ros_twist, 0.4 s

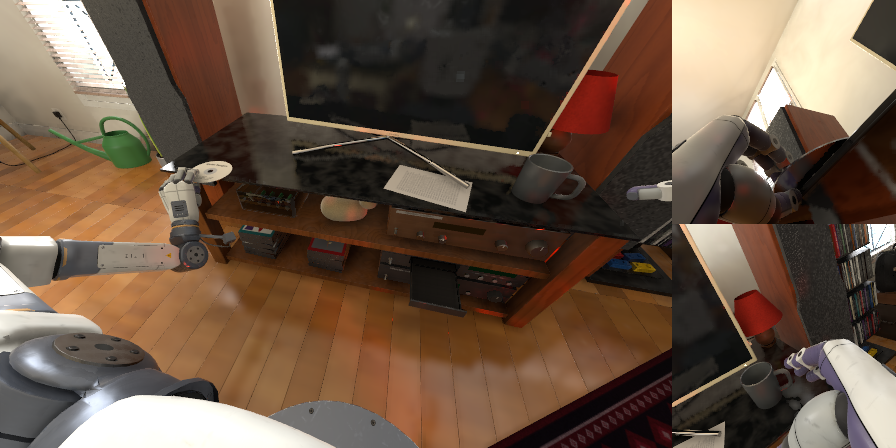R 512 -239 641, 62 59 -51, 73 -67 12, 96, tips 15 -12 123, 21 106 124, 4 106 125, -13 107 122, -28 104 102. L 487 613 443, 82 57 0, 0 0 -100, 6, tips 15 -36 125, 24 -59 125, 6 -56 126, -10 -40 66, -22 -39 60. Base. Head 24 43. Camera 126 33 793, 67 29 -68, 40 -92 0

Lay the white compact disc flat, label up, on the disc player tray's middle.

right_twist: {linear: {x: 0.000, y: 0.000, z: 0.000}, angular: {x: 0.00, y: 0.00, z: 0.00}}
right_gripper: {position: 0.096}
right_thumb: {thumb_x: 0.000, thumb_y: 0.000, thumb_z: 0.000}
right_index: {index_x: 0.000, index_y: 0.000, index_z: 0.000}
right_middle: {middle_x: 0.000, middle_y: 0.000, middle_z: 0.000}
right_ring: {ring_x: 0.000, ring_y: 0.000, ring_z: 0.000}
right_little: {little_x: 0.000, little_y: 0.000, little_z: 0.000}
left_twist: {linear: {x: 0.000, y: 0.000, z: 0.000}, angular: {x: 0.00, y: 0.00, z: 0.00}}
left_gripper: {position: 0.000}
left_thumb: {thumb_x: 0.000, thumb_y: -0.006, thumb_z: 0.001}
left_index: {index_x: 0.000, index_y: 0.015, index_z: 0.000}
left_middle: {middle_x: 0.000, middle_y: 0.004, middle_z: 0.001}
left_ring: {ring_x: 0.000, ring_y: 0.000, ring_z: 0.000}
left_little: {little_x: 0.000, little_y: 0.000, little_z: 0.000}
cmd_vel: {linear: {x: 0.000, y: 0.000}, angular: {z: 0.000}}
head: {pan: 0.00, tilt: 0.00}
